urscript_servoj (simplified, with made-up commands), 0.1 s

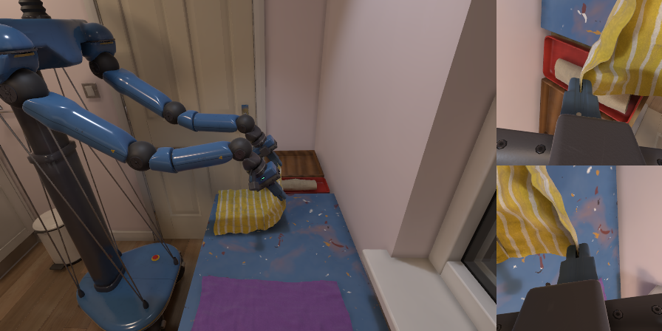R joints -2 46 53 -1 -62 -87, 818 -189 971, 59 0 -81, 81 0 59, 2. L joints -16 53 39 -11 -57 -71, 818 45 970, 59 0 -81, -81 0 -59, 2. Torso joints 703. Base. Camera 767 -930 1504, -7 87 -48, 100 5 -5
right: servoj([-0.0428, 0.8018, 0.9179, -0.0256, -1.0856, -1.5264])
right: rq_move(250)
left: servoj([-0.2759, 0.9215, 0.6818, -0.1959, -0.9993, -1.2396])
left: rq_move(250)
set_torso([0.703])
set_base([0.000, 0.000, 0.0000])

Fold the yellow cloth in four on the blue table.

right: servoj([-0.0418, 0.8577, 0.7839, -0.0262, -1.0063, -1.5258])
right: rq_move(247)
left: servoj([-0.2708, 1.0234, 0.4492, -0.2123, -0.8684, -1.2141])
left: rq_move(247)
